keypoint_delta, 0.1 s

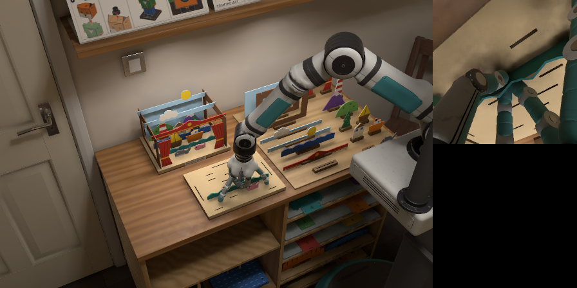R 49 1176 1121, -5 99 9, -42 -10 90, 4, tips 0 -7 147, 97 -32 142, 7 9 149, -7 9 149, -89 -29 145. Base. Camera 1213, -2 66 75, 100 3 0

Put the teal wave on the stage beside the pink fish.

R500500500502500496498500504t500499499i501500500m501501499r500501499l500500500 B500500500
